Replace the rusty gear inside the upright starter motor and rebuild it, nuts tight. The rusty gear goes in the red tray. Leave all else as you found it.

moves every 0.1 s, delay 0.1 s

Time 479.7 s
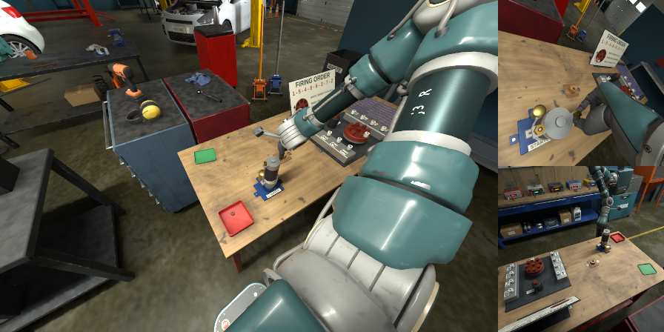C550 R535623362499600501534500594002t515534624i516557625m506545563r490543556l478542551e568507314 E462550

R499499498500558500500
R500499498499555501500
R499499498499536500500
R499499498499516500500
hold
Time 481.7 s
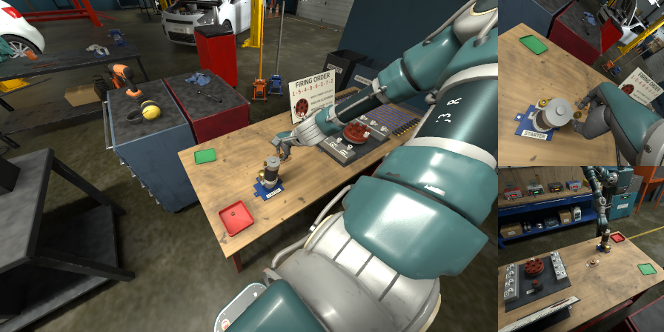C550 R533623362499600500457500590014t515526624i515567626m507543571r490541561l479540555e581509306 E462550

R499499499500442500500t500500501m500500502e512523506
R498499498500441501500l500500501
R499500498499441500500r500500501l500500501
R499499498499441500500
R499499497499442500500
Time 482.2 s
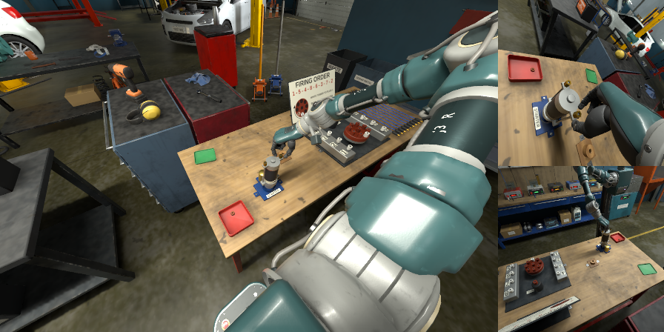C550 R533624362500600500401500512013t515527625i515567626m507543574r490540565l479538558e585520309 E462550

R499499497499442500500e480529529
R500499497499442500500
R499499496499441500500
R498499496499441501500
R498499496499442501500
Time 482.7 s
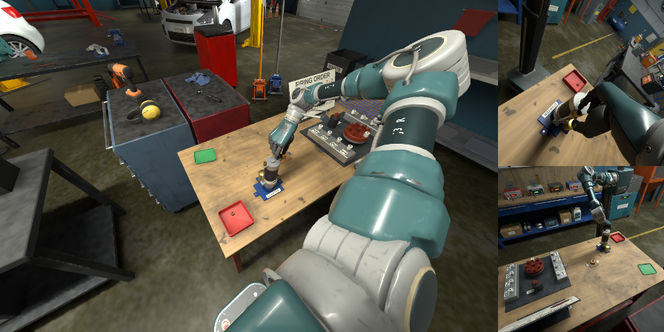C550 R535624362501600500437500422013t515527625i515567626m507543574r490540566l479539559e574530323 E462550

R500499497499442500500
R500499497500442500500
R500499497500442500500
R500499497500442500500
R500499498500446500500
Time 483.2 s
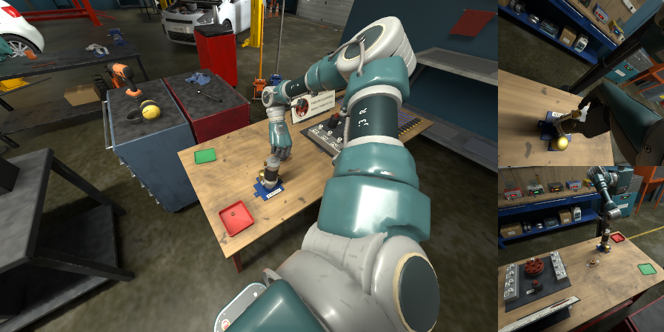C550 R535623362500600500532500405013t515527625i515567626m507543574r490540566l479539559e556527330 E462550

R500499498500464500500
hold
hold
hold
hold
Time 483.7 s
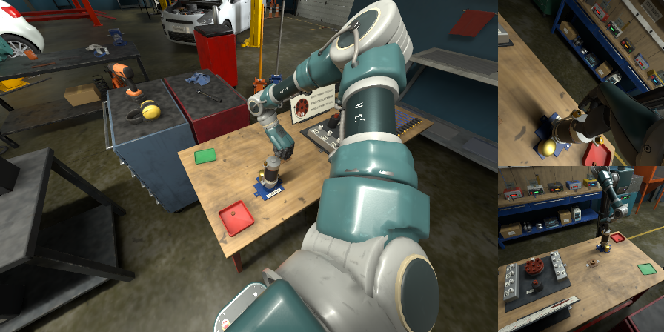C550 R535623362500600500575500434013t515527625i515567626m507543574r490540566l479539559e552523329 E462550

Rt500506500i501494500
hold
Rt500506500i501493500
Rt500506500i500494500
Rt500505500i500494500
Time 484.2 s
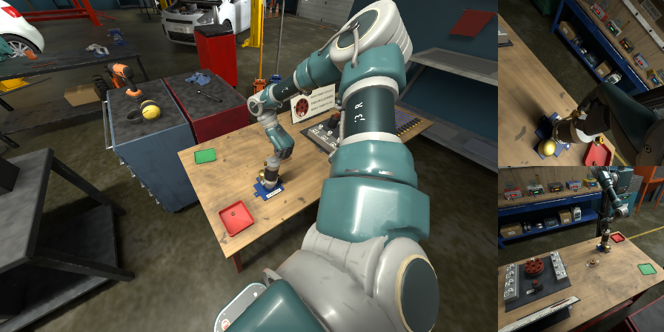C550 R535623362500600500575500434005t515532625i516561626m507543574r490540566l479539559e552523329 E462550

Rt500501500
Rt501511496i502489496m500500499r500500499l500501500
Rt502521491i504479490m500500497r500500497l500501498
Rt504529487i506472486l501500497
Rm500500497r500500497l501500497
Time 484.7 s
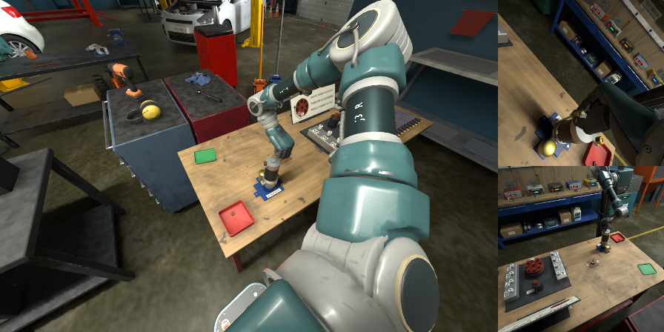C550 R535623362500600500575500434000t515535624i516557625m507543572r490540564l479539558e552523329 E462550

R500499499500512500500t503528488m500500497r500500497l501501498
R500499499500533500500m500500497r500500497l500500498
R500499499500551500500m500500497r500500497l500500498
R500499499500558500500
R500499499501559500500m500500497r500501497l500501498
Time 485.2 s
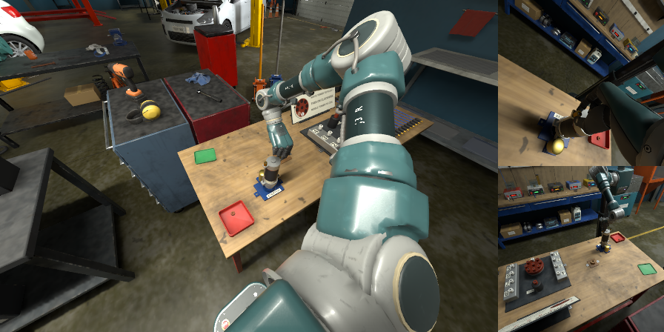C550 R535623362501600499535499406000t513536624i516557625m507544568r490540560l479539554e554526330 E462550

R499498499501559500500
R499498499501559500500
R500498499500559500500t507528488m500500497r499501499l500501498
R500498499500558500500
R500499499501557500500
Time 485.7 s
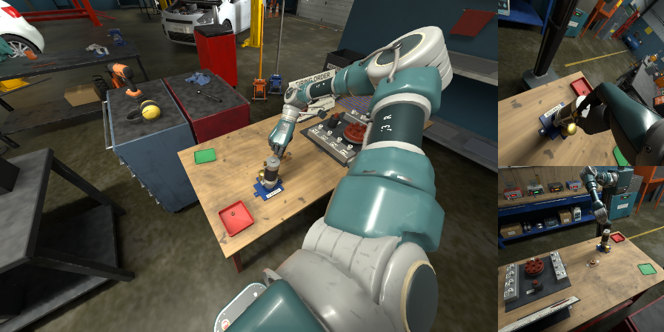C550 R535624362500600499438499421000t513536624i516557625m507544564r490541557l478541552e571530324 E462550

R500499499501556499500m500501499r500501499
R500499499501556500500
R500499499501556500500
R500499499501558500500
R500499499501559499500
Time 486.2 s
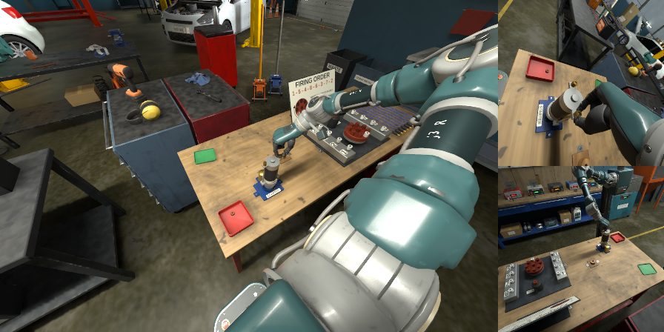C550 R533624362499600499400499506000t514536624i516557625m507545563r490542556l478541551e586524310 E462550

R500499499501559499500
R500499499501559499500
R500499499501559500500
R500499499501559500500
R500498499501559500500
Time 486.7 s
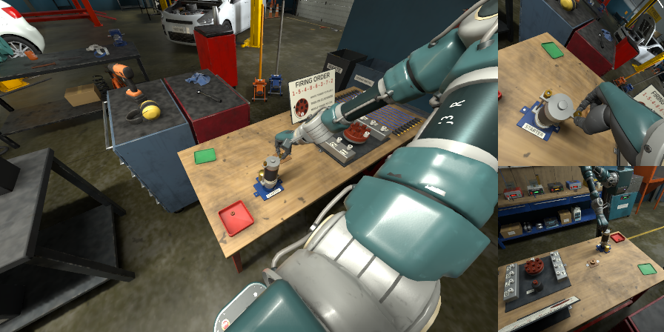C550 R533624362499600500454500589000t513536624i516557625m507545563r490542556l478541551e581509306 E462550

R500499499500556499500
R500499499500546499500e474500519
R500499499500536499500
R500499499500530500500t508528487i505474487r500501499l500501500e482503514
R500499499500530500500
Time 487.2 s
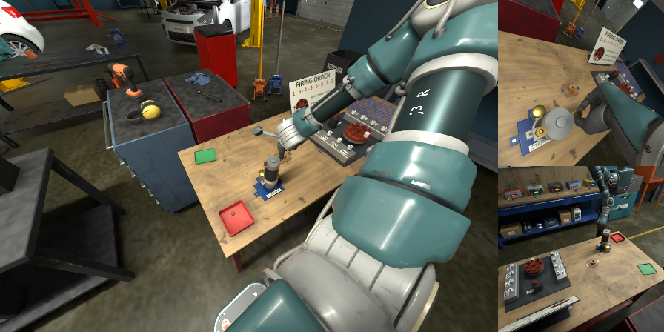C550 R535623362499600500538500593000t512535624i516557625m507545563r490542556l478541551e568508315 E462550

R500499499500530500500
R499499499500530500500e482505512
R499499499500530500500t510528488e489509511
R500499498500530500500e498516511
R500499498500530500500
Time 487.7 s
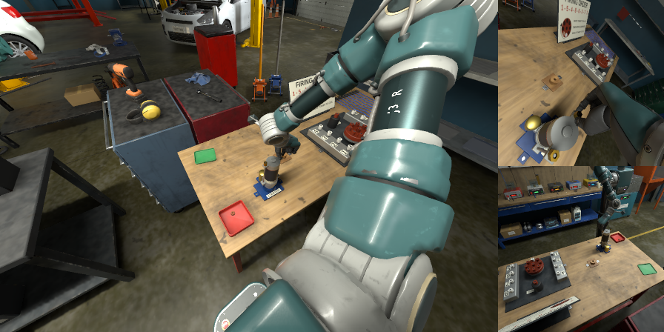C550 R535623362500600501576500565000t511536624i517556625m507545563r490543556l478542551e561510320 E462550

R500499498500526500500t512528488
R499499498500516500500
hold
Rt513528488i504475488
hold
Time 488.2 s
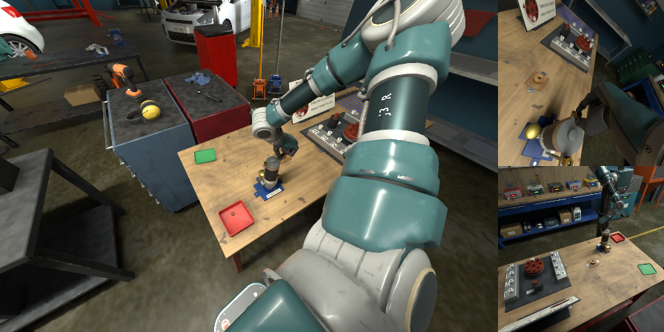C550 R535623362500600501592500540000t511536624i517556625m507545563r490543556l478542551e559514323 E462550

Rt512526489i503477489
Rt506512496i502489496
Rt499500500i501500500
Rt499499500i499501500
R500499499t499498500i499501500
Rt500498500i499501500
